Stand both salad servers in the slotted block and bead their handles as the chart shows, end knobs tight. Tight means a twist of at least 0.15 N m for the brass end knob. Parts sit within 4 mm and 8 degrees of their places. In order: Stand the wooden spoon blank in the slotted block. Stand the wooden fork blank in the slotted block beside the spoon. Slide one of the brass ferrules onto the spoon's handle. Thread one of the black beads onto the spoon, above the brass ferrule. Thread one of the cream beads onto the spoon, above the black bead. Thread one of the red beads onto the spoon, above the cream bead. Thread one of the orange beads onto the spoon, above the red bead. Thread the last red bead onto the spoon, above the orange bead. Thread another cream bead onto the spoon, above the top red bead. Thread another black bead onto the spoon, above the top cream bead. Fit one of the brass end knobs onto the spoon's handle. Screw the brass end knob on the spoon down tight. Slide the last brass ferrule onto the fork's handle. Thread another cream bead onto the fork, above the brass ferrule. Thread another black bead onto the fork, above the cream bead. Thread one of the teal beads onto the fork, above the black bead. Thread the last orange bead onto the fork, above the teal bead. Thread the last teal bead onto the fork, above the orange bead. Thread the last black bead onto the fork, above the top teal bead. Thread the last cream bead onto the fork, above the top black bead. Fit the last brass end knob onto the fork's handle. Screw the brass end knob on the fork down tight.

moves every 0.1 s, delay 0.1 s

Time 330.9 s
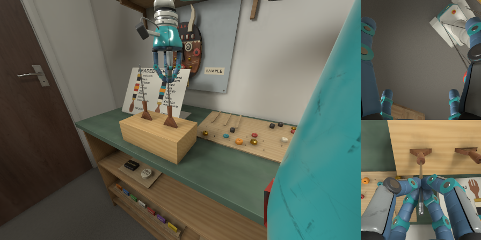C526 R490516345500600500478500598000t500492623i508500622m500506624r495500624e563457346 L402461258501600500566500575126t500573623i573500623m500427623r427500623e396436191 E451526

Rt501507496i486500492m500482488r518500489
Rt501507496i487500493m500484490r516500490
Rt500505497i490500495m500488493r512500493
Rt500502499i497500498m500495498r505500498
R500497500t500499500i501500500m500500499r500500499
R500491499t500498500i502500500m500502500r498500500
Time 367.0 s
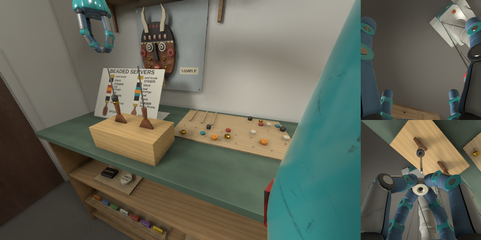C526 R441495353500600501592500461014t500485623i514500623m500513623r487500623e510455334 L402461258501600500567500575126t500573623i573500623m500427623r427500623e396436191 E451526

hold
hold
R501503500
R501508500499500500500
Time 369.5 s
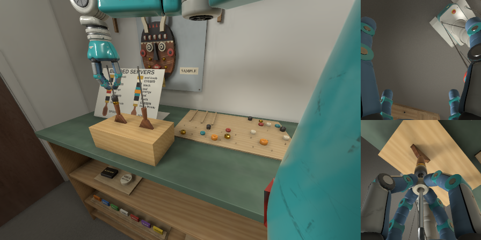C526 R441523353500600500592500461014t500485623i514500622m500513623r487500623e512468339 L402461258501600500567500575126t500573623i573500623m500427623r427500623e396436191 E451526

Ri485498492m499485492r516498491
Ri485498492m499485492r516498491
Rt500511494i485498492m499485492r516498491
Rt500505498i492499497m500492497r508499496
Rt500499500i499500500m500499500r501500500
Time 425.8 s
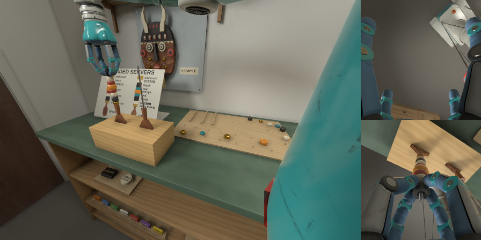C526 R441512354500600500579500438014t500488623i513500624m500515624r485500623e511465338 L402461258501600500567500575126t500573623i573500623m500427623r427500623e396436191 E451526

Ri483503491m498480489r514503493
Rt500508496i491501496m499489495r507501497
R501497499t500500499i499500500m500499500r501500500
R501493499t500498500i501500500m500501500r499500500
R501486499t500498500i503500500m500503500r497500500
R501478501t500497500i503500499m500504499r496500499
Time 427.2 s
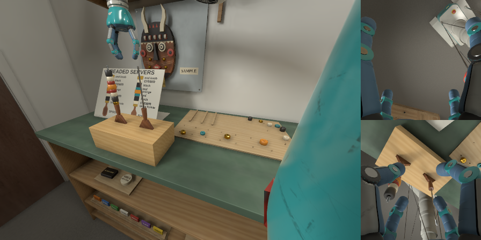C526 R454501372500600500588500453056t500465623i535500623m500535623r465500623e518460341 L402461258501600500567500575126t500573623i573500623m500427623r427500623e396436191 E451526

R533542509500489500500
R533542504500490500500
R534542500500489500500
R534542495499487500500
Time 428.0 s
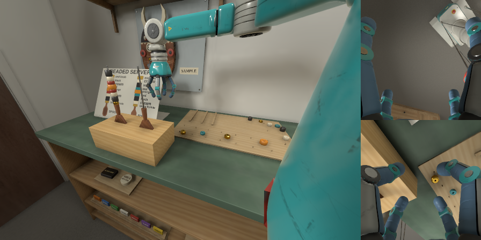C526 R484540372500600501600500491057t500465623i535500623m500535623r465500623e554477350 L402461258501600500567500575126t500573623i573500623m500427623r427500623e396436191 E451526

R533537486500488500500e528506498
R529534488500490501500
R525529489499492500500
R521523491499493500500
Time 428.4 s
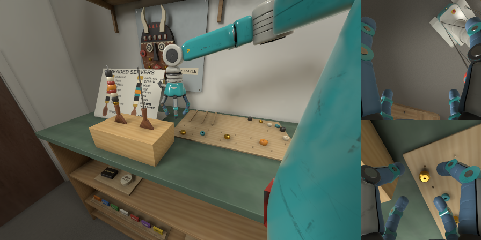C526 R496555367500600501600500506057t500465623i535500623m500535623r465500623e563479349 L403461258501600500567500575126t500573623i573500623m500427623r427500623e396436191 E451526

R516517493500494500500
R510510496
R504503498500499500500
R502500499
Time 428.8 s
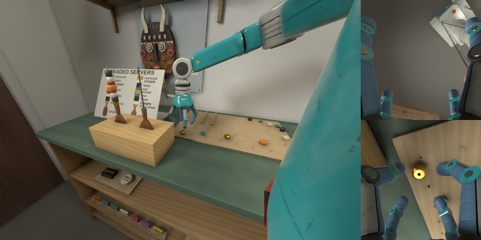C526 R503563364500600500599500514057t500465623i535500623m500535623r465500623e568481348 L402462258501600500567500575126t500573623i573500623m500427623r427500623e395436191 E451526

hold
hold
R500505498500502500500t500506500i494500500m500494500r505500500
R500511497500503500500
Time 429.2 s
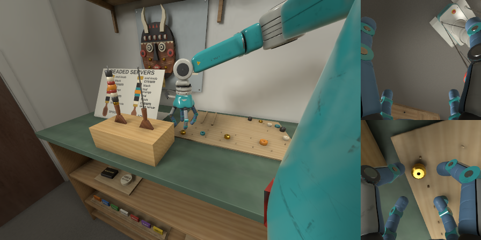C526 R503564364500600500599500513055t500466623i534500624m500534623r466500623e568482348 L402462258501600500567500575126t500573623i573500623m500427623r427500623e395436191 E451526

R500516498500503500500t500506500r505500500
R500517498501503501500t500506500i494500500m500494500r505500500
R500516498t500506500i494500500m500494500r505500500
R500512499500501500500t500506500i494500500m500494500r505500500
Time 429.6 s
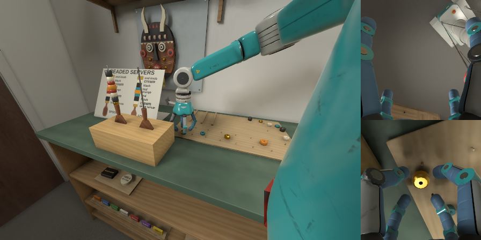C526 R503571363500600500600500510042t500473623i528500624m500528623r471500623e567485348 L402462258501600500567500575126t500573623i573500623m500427623r427500623e396436191 E451526

R500508500t500506500i494500500m500494500r505500500
R501505499t500506500i494500500m500494500r505500500
Rt500506500i494500500m500494500r505500500
R501500499t500506500i494500500m500494500r505500500
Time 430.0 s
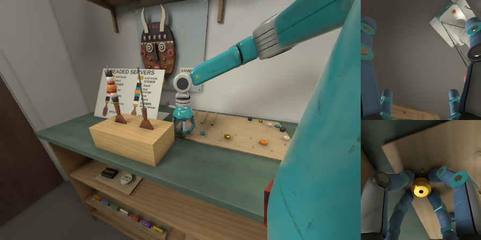C526 R503575363500600500600500509028t500480623i522500624m500521624r477500623e566488348 L402462258501600500567500575126t500573623i573500623m500427623r427500623e396436191 E451526

Rt500506500i494500500m500494500r505500500
Rt500506500i494500500m500494500r505500500
Rt500500499i499500499m500499499r505500500
Rt500500499r505500500
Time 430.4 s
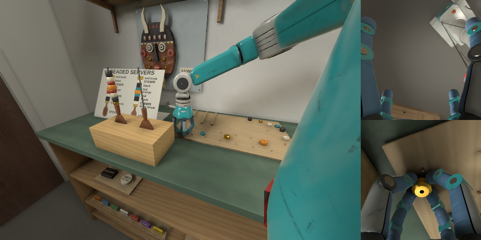C526 R503574363500600500600500509020t500485625i518500624m500518625r482500623e566488348 L402462258501600500567500575126t500573623i573500623m500427623r427500623e396436191 E451526

R501500500
R501493500t500509497i489500496m500489496r508500496
R500484500t500515494i480500491m500481491r514500492
R498473500t500514494r514500492
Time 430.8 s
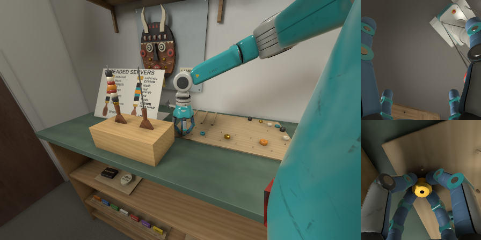C526 R503572363500600500600500509018t500485624i517500623m500517623r485500623e566486348 L402462258501600500567500575126t500573623i573500623m500427623r427500623e396436191 E451526

R497467499500499500500r514500492
R495465501500497500500
R492469501500493500500m500482491r515500492
R494478501500487500500t500513493m500481491
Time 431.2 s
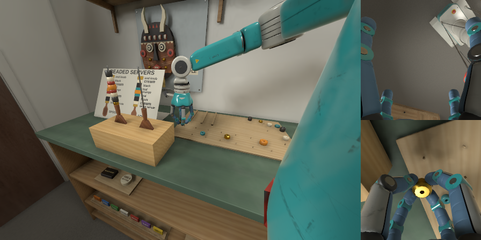C526 R501560364500600500599500512018t500486624i516500623m500517623r485500623e567481348 L402461258501600500567500575126t500573623i573500623m500427623r427500623e395436191 E451526

R495485500500483500500i481500491
R494482501500481500500i481500490r516500491
R490475501500481500500t500514493m501480490
R489472501500481500500i480500490m501480490
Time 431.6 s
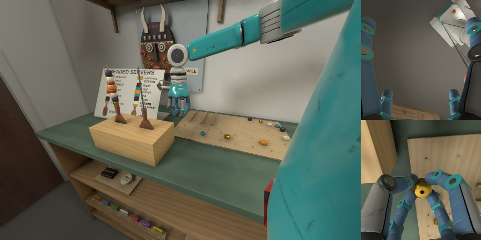C526 R498552364500600500593500537018t500486624i516500624m500517624r485500623e566478348 L402462258501600500567500575126t500573623i573500623m500427623r427500623e395436191 E451526

R488471501500481500500t500514492i480500489m501479489r517500490
R489471502499481500500m501479489
R489471502499481500500t500515492i479500488m501479489
R489472501500481500500m501478489r518500490e489490501
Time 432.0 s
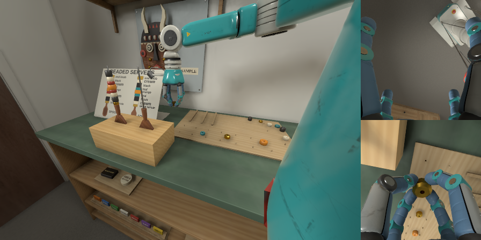C526 R493540365500600500579500562017t500486623i516500624m500517624r485500622e563475349 L402462258501600500567500575126t500573623i573500623m500427623r427500623e396436191 E451526

R489472501500482500500e488489501
R489472501500482500500
R489472502500481500500
R489471502500481500500m501478488
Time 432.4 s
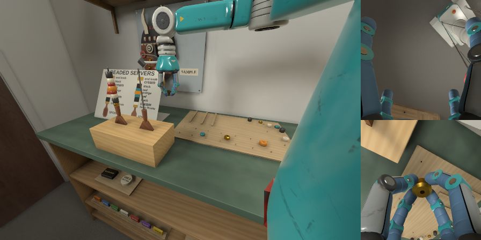C526 R487528366500600500555500583017t500486623i516500624m500517624r485500623e557471349 L402463258501600500567500575126t500573623i573500623m500427623r427500623e395437191 E451526

R489471501500481500500
R489471501500481500500
R488471501500481500500
R488472502500481500500m501478488
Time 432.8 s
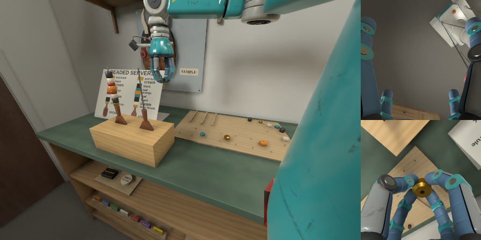C526 R482518367500600500533500595017t500486623i516500624m500517624r485500623e553468349 L402463258501600500567500575126t500573623i573500623m500427623r427500623e395437191 E451526

R489472502500481500500i478500488m501478488
R489471501500481500500m501478488
R489471501500481500500m501478488
R490473501500481500500m502478488
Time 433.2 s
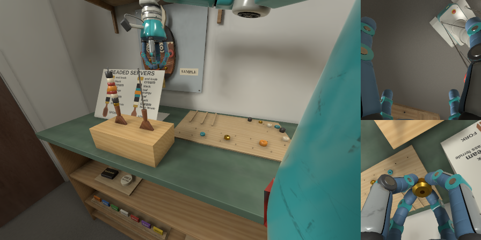C526 R477506368500600500504500600017t500486623i516500624m500517624r485500623e547464349 L402462258501600500567500575126t500573623i573500623m500427623r427500623e395437191 E451526

R490476500500481500500m502478488
R483483497500481500500m502478488
R476490493500482500500m502478488
R473495489501482500500m502478488
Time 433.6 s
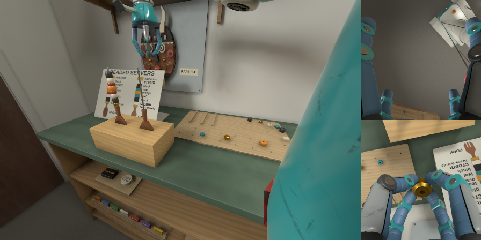C526 R470498367500600499476501597017t500486623i516500624m500517624r485500623e539461347 L402462258501600500567500575126t500573623i573500623m500427623r427500623e395437191 E451526

R474498487501481500500m502478488
R474498486500481500500i478500487m502477487
R475498486500481500500t500516491i477500487m502477487r519500489
R475498486500481500500m502477487
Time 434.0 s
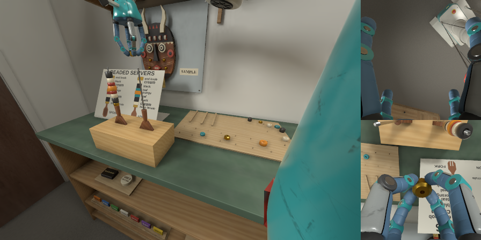C526 R459497362500600500450500586017t500486623i516500624m500517624r485500623e528460344 L402462258501600500567500575126t500573623i573500623m500427623r427500623e395437191 E451526

R474498486500481501500m502477486
R474498486500481501500m502477487
R475499486500482500500m502477487
R479498487500484500500m502477487
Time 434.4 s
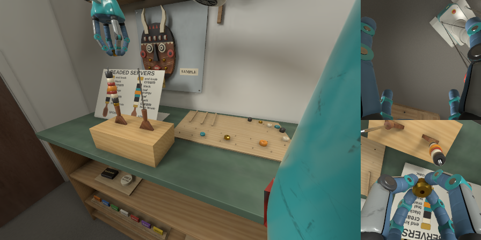C526 R447497357500600500427500569017t500486623i516500624m500517624r485500622e517460340 L402462258501600500567500575126t500573623i573500623m500427623r427500623e395437191 E451526

R483498490500487500500i477500486m502477487
R491498494m502477487
R498498497501498500500m502477487
Rm502477487
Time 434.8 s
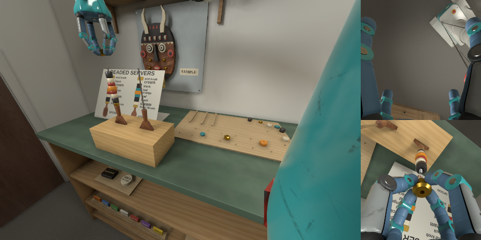C526 R441497353500600500418500557017t500486623i516500624m500517624r485500622e509460335 L402463258501600500567500575126t500573623i573500623m500427623r427500623e395437191 E451526

Rm502477487
R501500500m502477487
R501503500499500501500m502477487
R502508501m503477487
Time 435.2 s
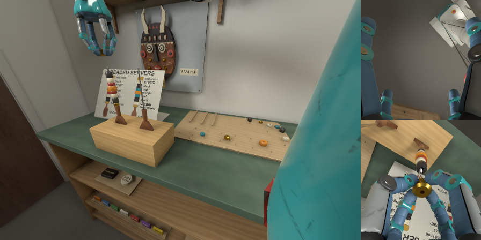C526 R441498353500600500418500557017t500486623i516500624m500517624r485500622e509460335 L402463258501600500567500575126t500573623i573500623m500427623r427500623e395437191 E451526

R502511501m503477487
R501512500m503477487
R501512499m503477487
R501511500m503477487
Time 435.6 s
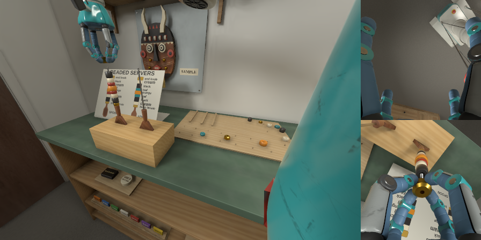C526 R441503354500600500418500557017t500486623i516500624m500517624r485500622e510463337 L402463258501600500567500575126t500573623i573500623m500427623r427500623e395437191 E451526

R501509500m503477487
R501508499m503477487
R501509499t501516491m503477487
R501510500t501516492m503477487
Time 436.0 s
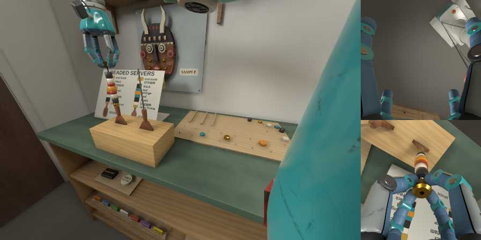C526 R441506354499600500418499557017t500486623i516500623m500517624r485500622e511464338 L402462258501600500567500575126t500573623i573500623m500427623r427500623e395437191 E451526

Rt501516492i478501488m503477487
hold
hold
R501509501500522499500
R501509500500544499500
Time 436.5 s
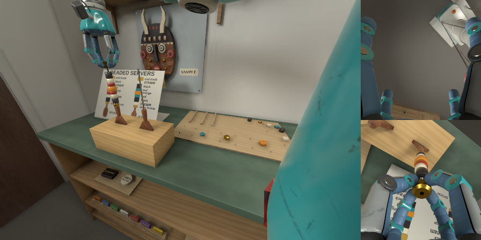C526 R441506354498600500420499560017t500486623i516500623m500517623r485500622e511465338 L402463258501600500567500575126t500573623i573500623m500427623r427500623e395437191 E451526

R501509500499553499500
R501509500499554499500
R501509501500554499500
R500509501500554499500
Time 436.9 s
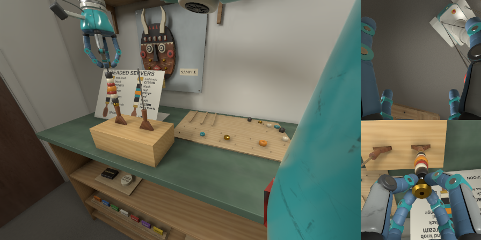C526 R441506354499600500484500599017t500486623i516500623m500517623r485500622e511464338 L402462258501600500567500575126t500573623i573500623m500427623r427500623e395437191 E451526

R500509501500555499500
R500509500500555499500
R501509500499554499500
R501509501499554499500
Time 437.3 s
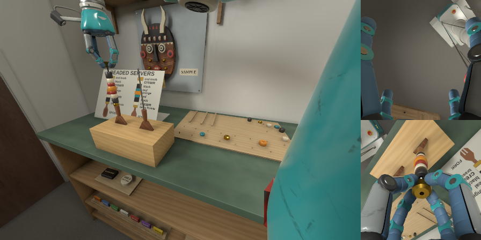C526 R441506354499600500551500586017t500486624i516500623m500517623r485500622e511464338 L402462258501600500567500575126t500573623i573500623m500427623r427500623e395437191 E451526

R501509501500555499500
R501509501500555499500
R501510501500554499500
R501510501499554499500
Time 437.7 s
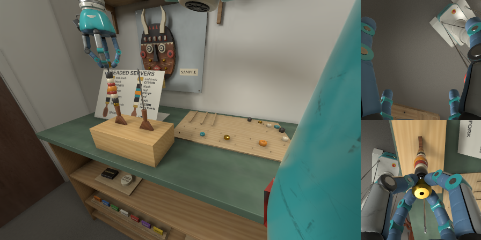C526 R441506354499600500597501523017t500486624i516500623m500517623r485500622e511464338 L402462258501600500567500575126t500573623i573500623m500427623r427500623e395437191 E451526

R501509501499554499500
R501509501500555499500
R501510501500555499500
R501510501499555499500
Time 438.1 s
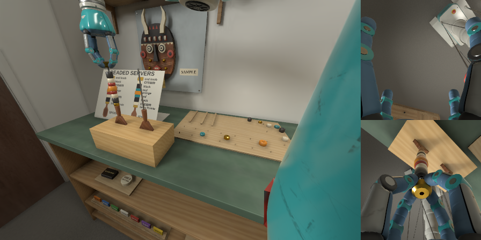C526 R441506354499600500585501447017t500486624i516500623m500517623r485500622e511464338 L402462258501600500567500575126t500573623i573500623m500427623r427500623e395437191 E451526

R502509501499554499500
R501509501499554499500
R501509501499554499500
R501509501500554499500
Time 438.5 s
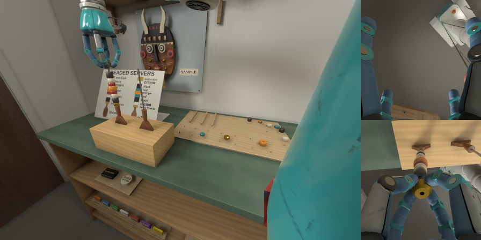C526 R441506354498600500521500402017t500486624i516500623m500517623r485500622e511463338 L402462258501600500567500575126t500573623i573500623m500427623r427500623e395437191 E451526

R502509501500555499500
R502510501499555499500
R501510501499554499500
R501510501499554499500
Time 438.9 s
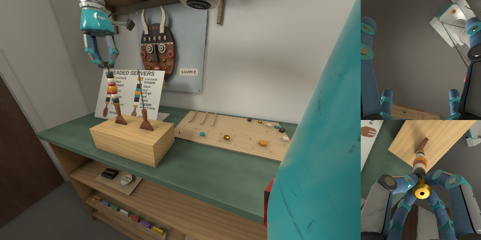C526 R441506354498600500437499423017t500486624i516500623m500517623r485500622e511463338 L402462258501600500567500575126t500573623i573500623m500427623r427500623e395437191 E451526

R501510501499554499500
R501510502499551499500
R501509502500533499500
hold
